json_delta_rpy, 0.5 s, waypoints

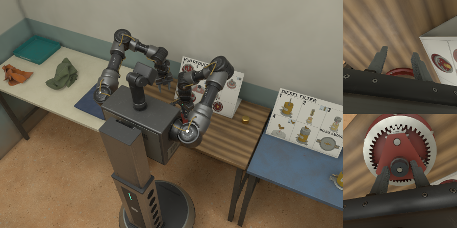R 383 -50 103, 0 -1 -100, 33 94 -1, 44. L 484 169 131, 0 0 -100, 76 -66 0, 50. Base. Camera -710 -721 1565, 54 39 -75, 52 -85 -6

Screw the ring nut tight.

{"right": {"position": {"x": 0.5, "y": -0.5, "z": 0.4}, "rotation": {"roll": 0.2, "pitch": 0.0, "yaw": -2.2}, "grip": 0.00}, "left": {"position": {"x": 0.3, "y": -0.7, "z": 0.3}, "rotation": {"roll": -0.3, "pitch": -0.2, "yaw": 0.1}}}
